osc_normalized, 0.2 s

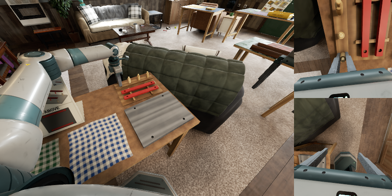R 489 -432 1077, 0 0 -100, -82 -57 0, 128. L 727 322 838, 0 0 -100, -77 -63 0, 20. Base. Head 9 48. Camera 133 12 1383, 66 11 -75, 16 -99 0

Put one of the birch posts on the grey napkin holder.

[0.000, 0.000, 0.000, 0.000, 0.000, 0.000, -1.00, 0.000, -0.001, 0.187, 0.000, 0.000, 0.000, 1.00, 0.000, 0.000, 0.000, 0.000, 0.000]
